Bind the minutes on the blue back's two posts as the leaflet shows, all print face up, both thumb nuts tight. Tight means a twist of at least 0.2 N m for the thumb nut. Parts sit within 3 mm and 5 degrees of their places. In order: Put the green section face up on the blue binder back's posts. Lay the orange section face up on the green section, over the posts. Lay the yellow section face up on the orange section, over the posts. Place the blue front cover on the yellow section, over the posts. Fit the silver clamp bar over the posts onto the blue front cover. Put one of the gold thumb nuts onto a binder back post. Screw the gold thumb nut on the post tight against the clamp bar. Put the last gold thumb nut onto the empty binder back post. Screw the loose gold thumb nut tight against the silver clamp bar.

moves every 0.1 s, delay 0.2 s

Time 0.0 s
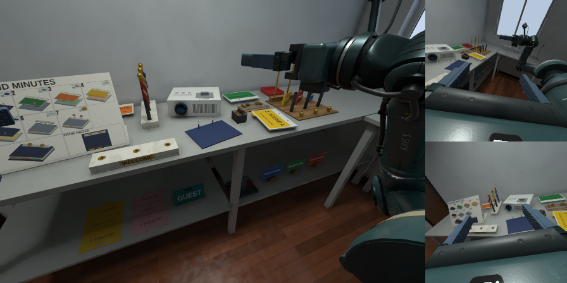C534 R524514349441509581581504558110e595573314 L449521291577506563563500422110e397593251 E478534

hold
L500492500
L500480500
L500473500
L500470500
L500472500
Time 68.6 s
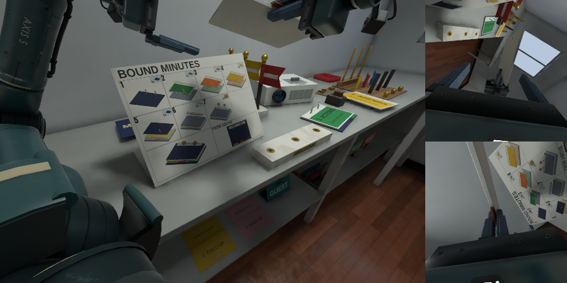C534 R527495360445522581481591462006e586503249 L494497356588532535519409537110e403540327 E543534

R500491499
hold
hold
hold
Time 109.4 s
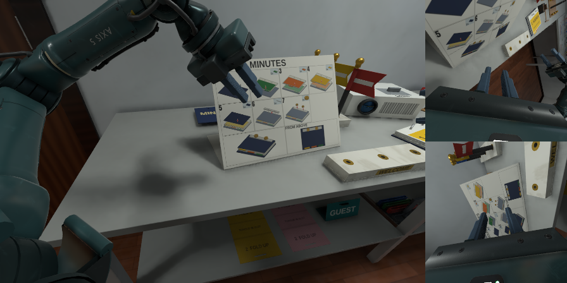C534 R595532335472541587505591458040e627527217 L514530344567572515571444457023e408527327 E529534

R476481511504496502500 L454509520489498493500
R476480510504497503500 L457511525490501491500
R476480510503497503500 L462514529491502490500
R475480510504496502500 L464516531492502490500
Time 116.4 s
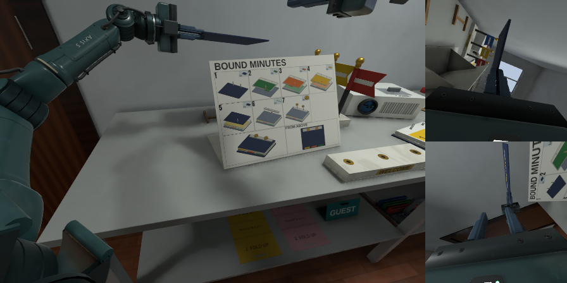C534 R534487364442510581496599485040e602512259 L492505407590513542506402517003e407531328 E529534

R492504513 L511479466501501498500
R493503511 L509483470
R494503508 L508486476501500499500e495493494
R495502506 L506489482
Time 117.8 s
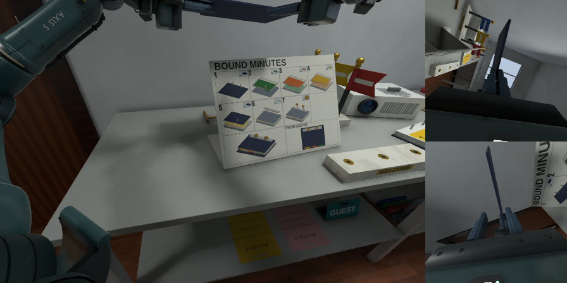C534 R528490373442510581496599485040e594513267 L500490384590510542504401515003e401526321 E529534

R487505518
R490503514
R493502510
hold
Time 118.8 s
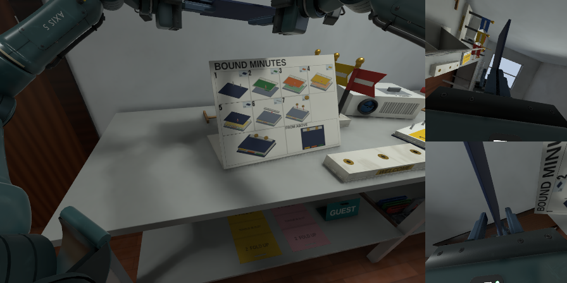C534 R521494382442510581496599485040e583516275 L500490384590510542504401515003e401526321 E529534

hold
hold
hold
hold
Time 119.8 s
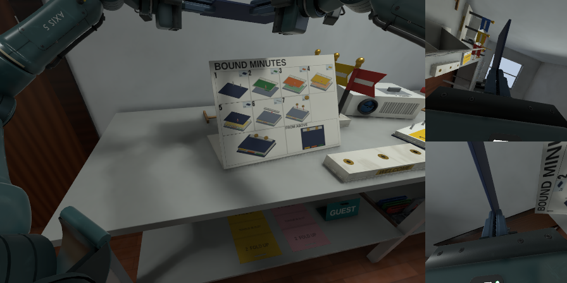C534 R521494382442510581496599485004e583516275 L500491384590511542505401515005e401526321 E529534

L500500500500500499540
L500501500500500500540
L500501500500500500540
L500501500500500500540
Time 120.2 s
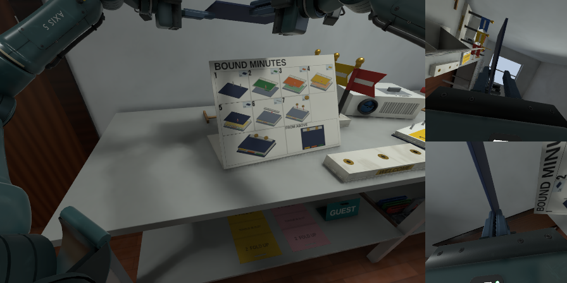C534 R521494382442510581497599485003e583516275 L499490384590510542504401515041e401526321 E529534

L500501500500500500540
L500500500500500500540
L500500500500500500540
L500500500500500500533
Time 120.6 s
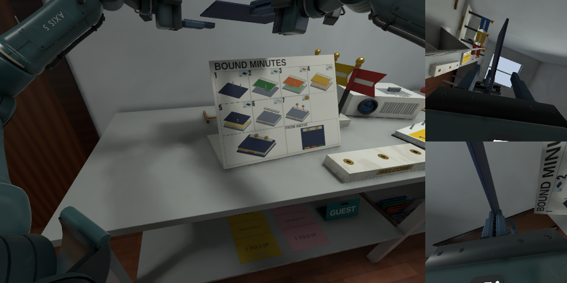C534 R521494382442510581496599485003e583516275 L500490384590510542504401515077e401527321 E529534

hold
hold
hold
hold
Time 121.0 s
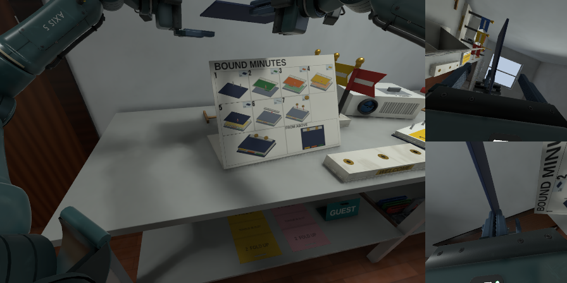C534 R521494382442510581496599485003e583516275 L500490384590510542504401515110e401527321 E529534

hold
L496499498
L488498494
L481498491
L479497490
L479497490
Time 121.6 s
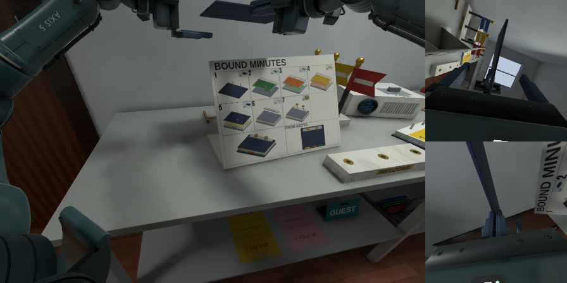C534 R521494382442510581496599485003e583516275 L497490383590510542504401515110e399527320 E529534

L479497490
L485499493
L493499497
hold
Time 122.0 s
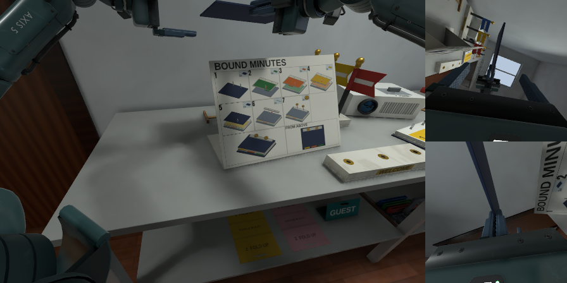C534 R521494382442510581496599485003e583516275 L487489378590509542504401515110e393531315 E529534

hold
hold
B500499500
B501497501
B502495503
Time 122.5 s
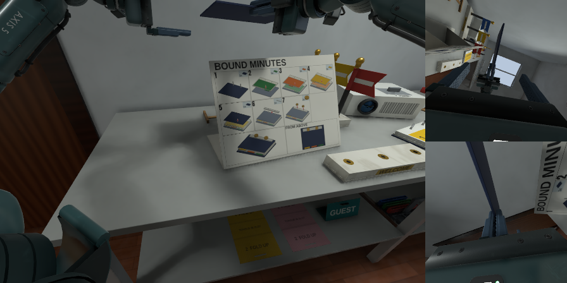C534 R521494382442510581496599485003e583516275 L486489378590510542504401515110e393531315 E529534

B504492504
B505489505
B506486506
B507484507
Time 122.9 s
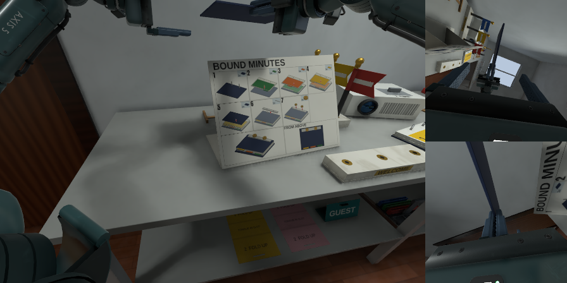C534 R521494382442510581496599485003e584516275 L486489378590510542504401515110e393531315 E529534

B508481509
B509478510
B510476511
B511475512
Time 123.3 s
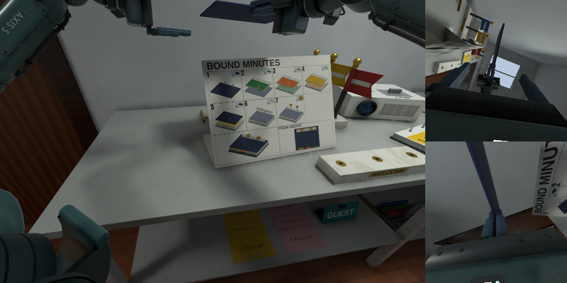C534 R521494382442510581496599485003e583516275 L486489378590510542504401515110e393531315 E529534

B512473513
B513470513
B514469514
B515467515
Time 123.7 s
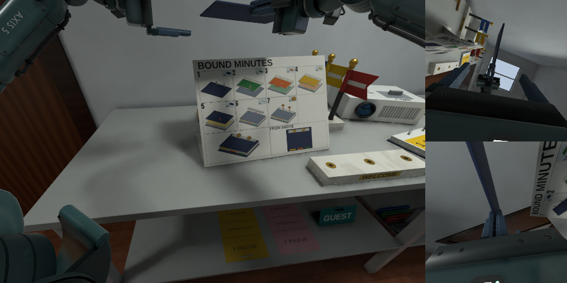C534 R521494382442510581496599485003e583516275 L486489378590510542504401515110e393531315 E529534

B515465516
B515464517
R500499499 B516463517
B517463517
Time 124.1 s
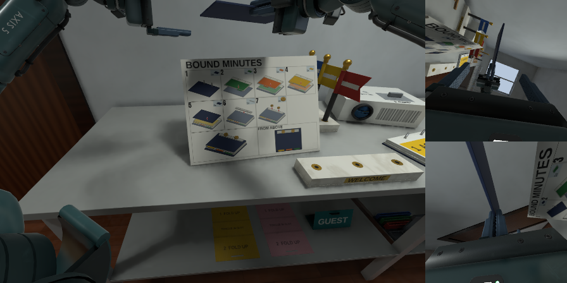C534 R521494382442510581496599485003e583516275 L486489378590510542504401515110e393531315 E529534

B517462517
B517461518
B517461518
B517462518
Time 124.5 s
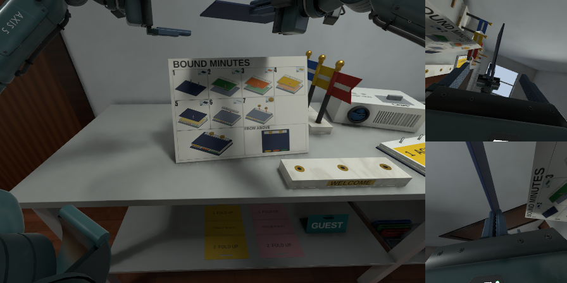C534 R521494382442510581496599485003e584516275 L486489378590510542504401515110e393531315 E529534

B517461518
B517462517
B517462517
B516463517
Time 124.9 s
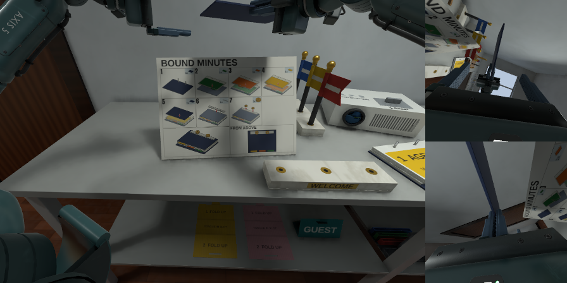C534 R521494382442510581496599485003e581516274 L486489378590510542504401515110e391531316 E529534

B515464517
B515465516
B515466515
B515468515
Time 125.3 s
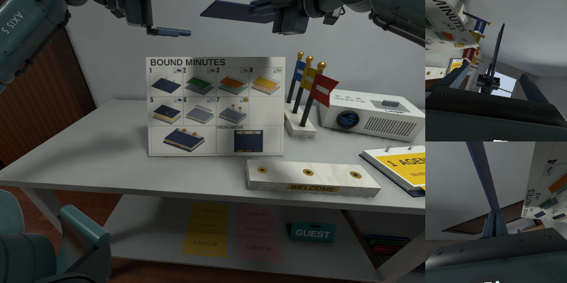C534 R521494382442510581496599485003e583516275 L486489378590510542504401515110e393531315 E529534

B514470514
B512471513
B511473513
B511475512
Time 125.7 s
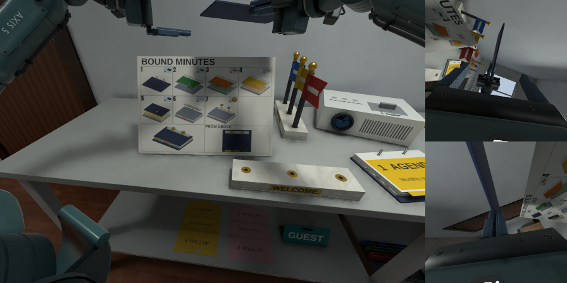C534 R521494382442510581496599485003e582516274 L486489378590510542504401515110e392531315 E529534

B510477511
B509479509
B508482508
B507485507
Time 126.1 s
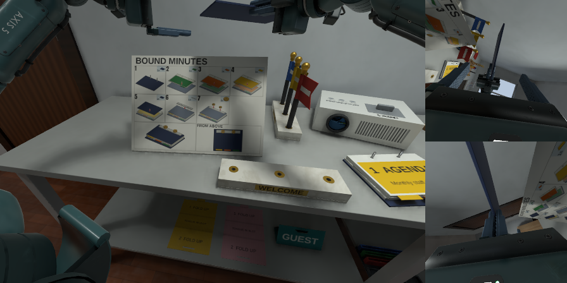C534 R521494382442510581496599485003e583516275 L486489378590510542504401515110e393531315 E529534

B505488506
B504490504
B503493503
B502496502
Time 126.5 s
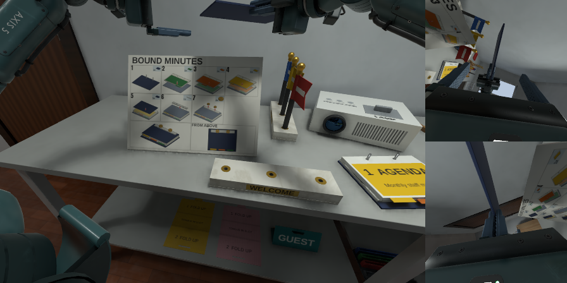C534 R521494382442510581496599485003e583516275 L486489378590510542504401515110e393531315 E529534

hold
hold
hold
E492500
E469500
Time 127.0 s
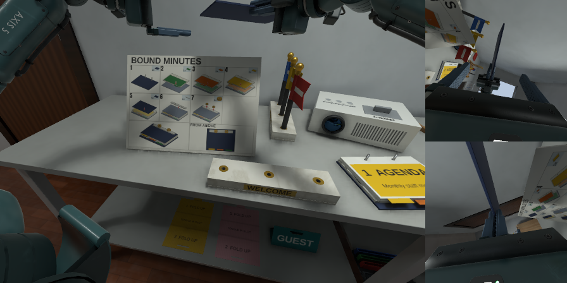C534 R521494382442510581496599485003e584516275 L486489378590510542504401515110e393531315 E529534

E437500
E404500
E380500
E370500
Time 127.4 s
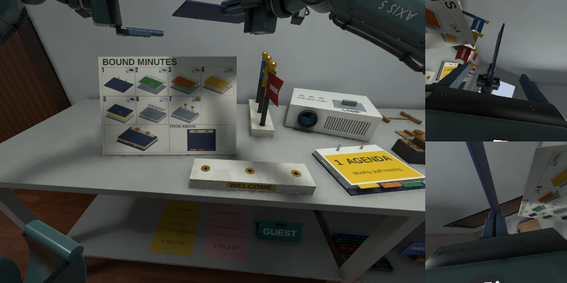C534 R488494383426510566500599484003e572516292 L455489371579510560500401515110e378531290 E516534

E376500
E397500
E430500
hold
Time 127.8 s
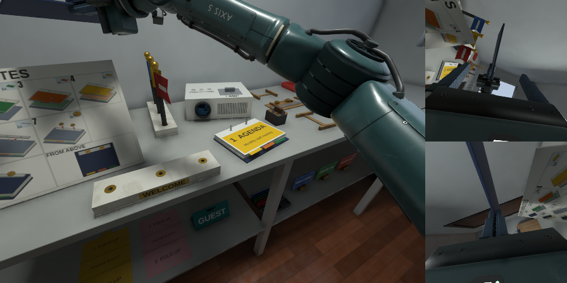C534 R419494361404510525507599486003e536516319 L395489335542510590493401514110e365531227 E489534

hold
hold
hold
hold
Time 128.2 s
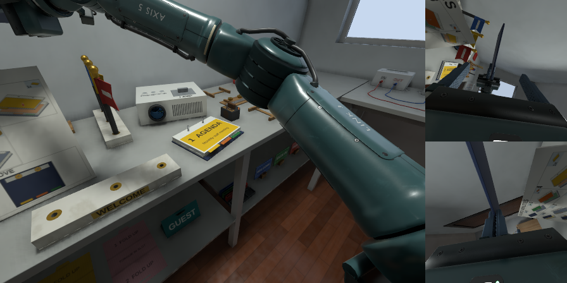C534 R397494345401510507509599488003e520516325 L378489315525510596491401512110e368531203 E479534

hold
R503500500 L502500501500500501500
R516500503500501499500 L510500505500502505500
R532500506500503498500 L521500511500504509500
R545499508500504498500 L530501516499505512500
R551500508500504497500 L534502518499506514500
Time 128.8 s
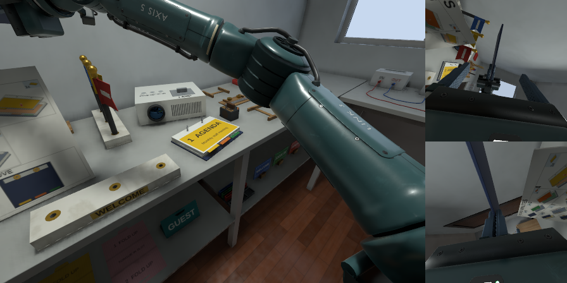C534 R402494345401511508510599487003e528514327 L381489316527511596496401512110e368530205 E478534

R552501508500503497500 L535502518500507515500
R553500508500502498500 L536501518500507516500
R553501508500502499500 L536501519500507516500
R553500508500502499500 L536501519501507515500e505483522
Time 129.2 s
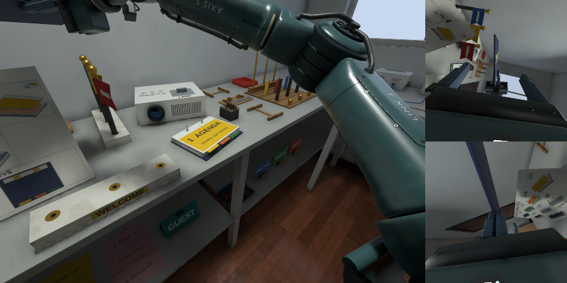C534 R421494348402515513513598487003e545511329 L394490323532517593515402513110e368526212 E478534

R552500508500502498500 L535501518501506514500
R553500508 L536501518501506515500
R553500508500501499500 L536501519501507515500
R552500508500502499500 L536501520501507515500
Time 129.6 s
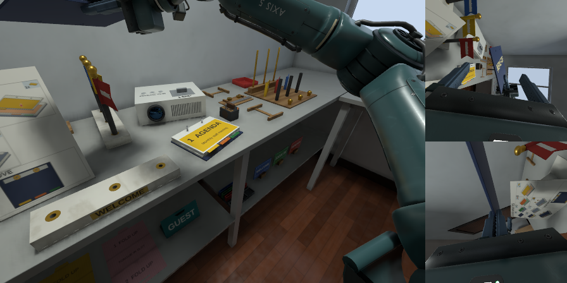C534 R444495352403517517515598486003e566514329 L410490331536524590539408509110e370519222 E478534

R552500508500502498500 L536501519502506515500
R553501509500502498500 L537501519502506515500
R553501509500502499500 L538501521502507515500
R552502508500502499500 L539501522503507515500e521482527
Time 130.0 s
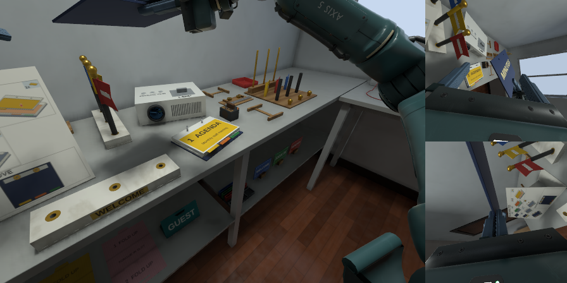C534 R471495356404519520517597485003e588522323 L428491341538533586563422502110e377510238 E478534

R552507508500502499500 L541502522503507515500
R549513508500502499500 L541502521503506514500
R544523507500502498500 L540507522502506514500
R538533506500502498500 L539512522502506515500
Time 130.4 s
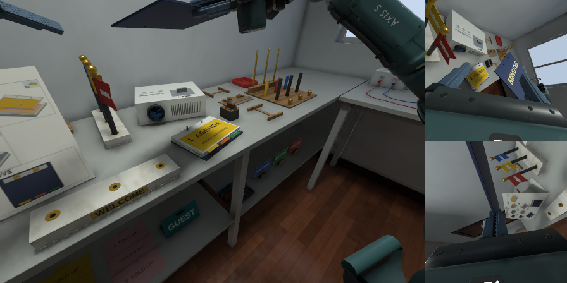C534 R494497360405521523518597484003e601529315 L446491351539538584579439492110e387502251 E478534

R530542505 L536522520501506515500
R521547505500501499500 L532529517500505515500
R516551504500502499500 L526537514499506515500
R515551503500502499500 L520541511498506514500
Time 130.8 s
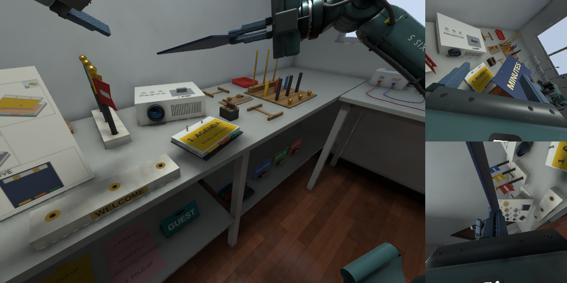C534 R509513363406523525519597484003e612538305 L462499360537546581589458483110e398500262 E478534

R515552503 L516545509498506514500
R515551504500501499500 L516544507498506514500e513503513
R514549503500501499500 L513541506498505513500
R513545502501501499500 L511535505499504511500
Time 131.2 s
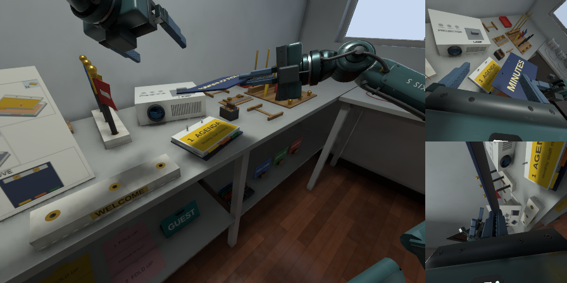C534 R515533364407524527520597483003e617541297 L470514364533555577594476477110e403502268 E478534

R511539502501501499500 L508529505499503510500
R509534502500501499500 L507522504499503509500
R507526502 L505516502499502507500
R506518501 L503511501500501505500
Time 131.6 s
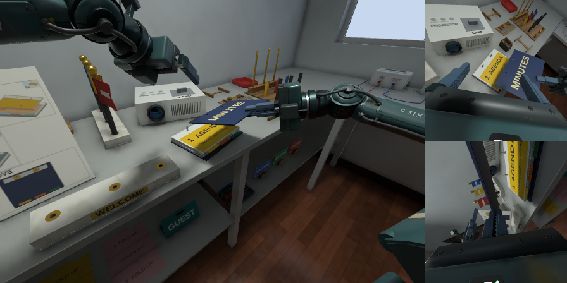C534 R521554365408525529521596483003e620542291 L476531367527562574595494470110e409504274 E478534

R503510500 L501506501
R501504500
hold
hold
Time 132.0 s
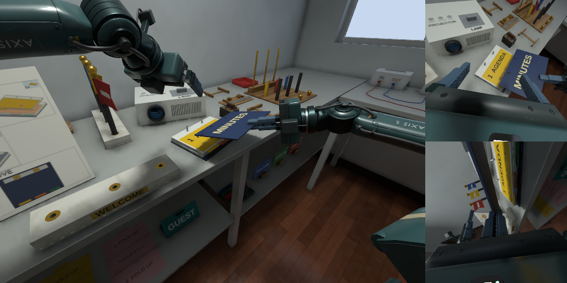C534 R523561365408526529521596483003e621542290 L477536368524564573595500469110e410504275 E478534

hold
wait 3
R487500510500501500500
R474502520
R468503525501502500500e482505534
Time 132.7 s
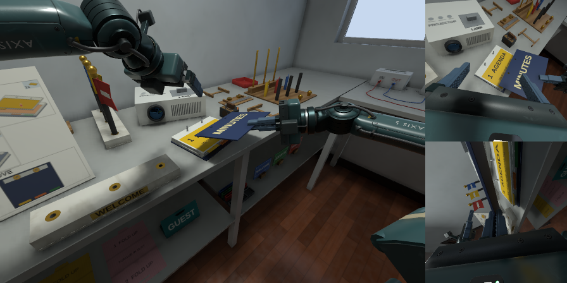C534 R523562365408526529521596483003e621542290 L477536368524564573595500469110e410504275 E478534

R467502525e480502533
R469501524
R472503522500501500500
R480506516
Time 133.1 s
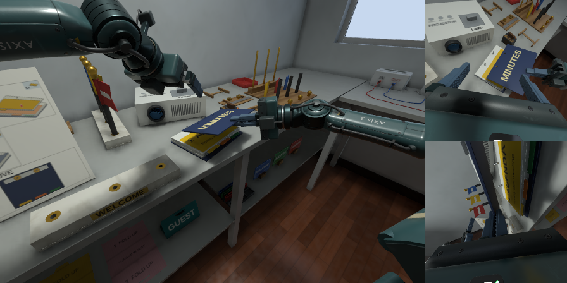C534 R508563376408526531521596483003e610545307 L477536368524564573595500469110e410504275 E478534

R488509509501501500500
R495509504
R499506501
hold
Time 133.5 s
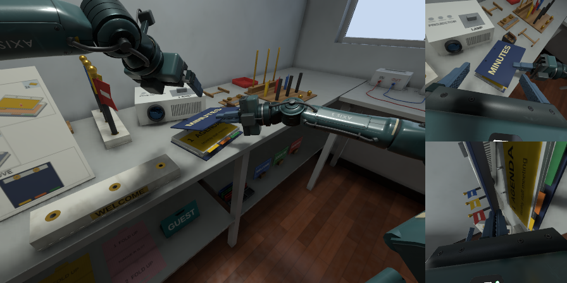C534 R501565382409526532521596483003e606546312 L477536368524564573595500469110e410504275 E478534

hold
R500500500
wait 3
R500503499499500500500
R500506498
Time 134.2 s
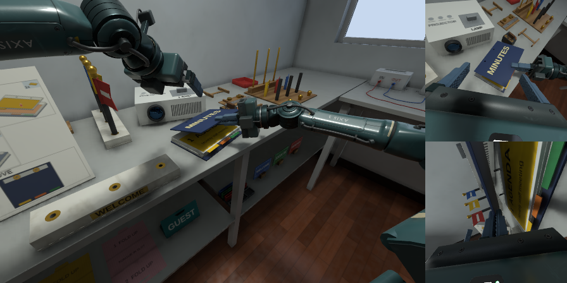C534 R501567382409526532521596483003e605547313 L477536368524564573595500469110e410504275 E478534

R500507499
R500506500
R499505500
R500505500
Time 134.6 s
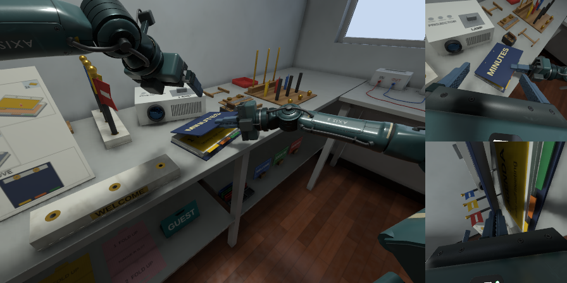C534 R501570382409526532522596482003e605547313 L477536368524564573595500469110e410504275 E478534

R500503500
hold
R500500500
hold
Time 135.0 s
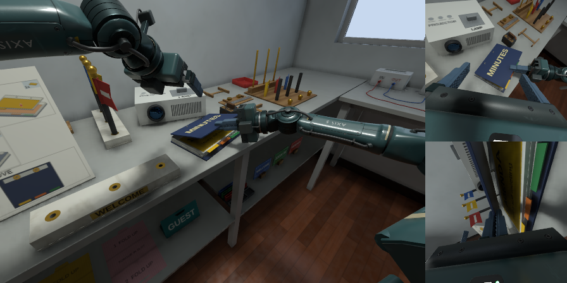C534 R501571382409526532522596482003e605548313 L477536368524564573595500469110e410504275 E478534

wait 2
R499500500500500500540
R498500500500499500540
R497500500500498501540
R497500500500498500534
R499502499499499494500
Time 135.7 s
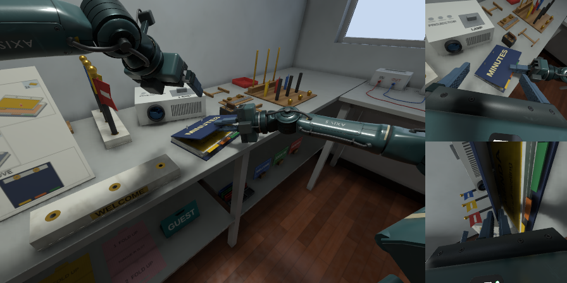C534 R500571382409526531522596483020e604549313 L477536368524564573595500469110e410504275 E478534

R501503499499499487500
R502504498499499484500
R503505498499499483500
R504504498498499484500
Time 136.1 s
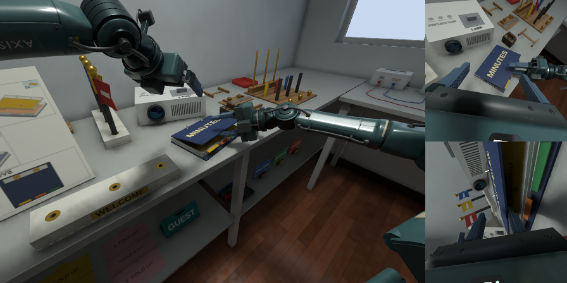C534 R500572382412538529534592482050e603543315 L477536368524564573595500469110e410504275 E478534

R506503498499499486500
R510502497499500492500
R513501495500500497500
R516498495
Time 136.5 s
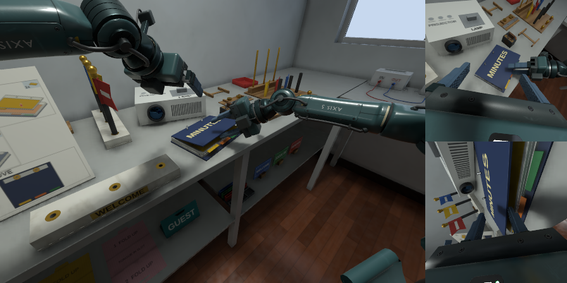C534 R502574381422556527553583482050e602537316 L477536368524564573595500469110e410504275 E478534

R516492494
R514480495
R511470496
R508469497
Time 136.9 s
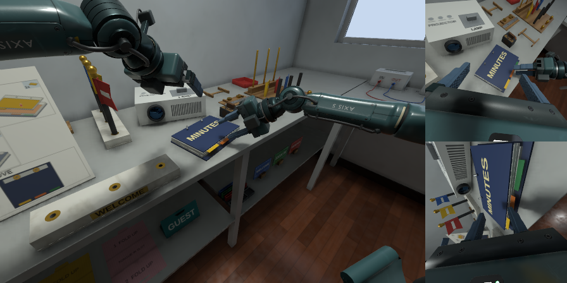C534 R509572378422557527554582482050e607537311 L477536368524564573595500469110e410504275 E478534

R506473497
R504482498
R502490499
R501496500
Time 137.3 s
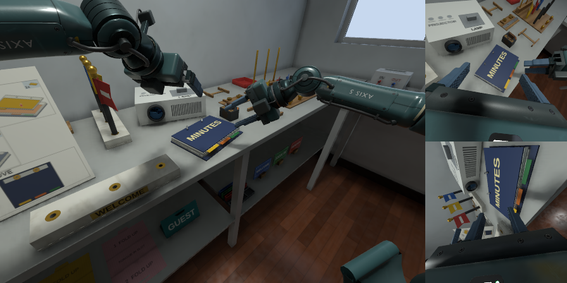C534 R512560377422557527554582482050e608536309 L477536368524564573595500469110e410504275 E478534

hold
hold
hold
R500500500 L500499500
R500496500e499493500 L500496500e501495500
